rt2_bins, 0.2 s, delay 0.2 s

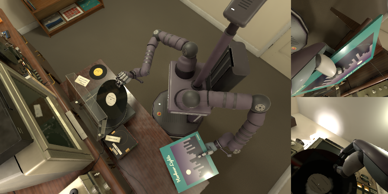R 558 91 272, 58 82 0, 0 0 100, 0, tips 17 30 138, 21 42 141, 5 41 139, -12 41 135, -27 48 118. L -57 521 92, 86 51 9, -8 -4 100, 0, tips 16 -36 139, 21 -51 140, 4 -50 140, -12 -48 134, -28 -50 120. Camera 303 590 1297, 5 -38 -92, -100 -9 -1

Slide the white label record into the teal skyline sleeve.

0 120 124 157 126 126 135 255 128 128 128 128 128 128 128 128 128 128 128 128 128 128 128 144 133 156 117 125 115 254 128 128 128 128 128 128 128 128 128 128 128 128 128 128 128
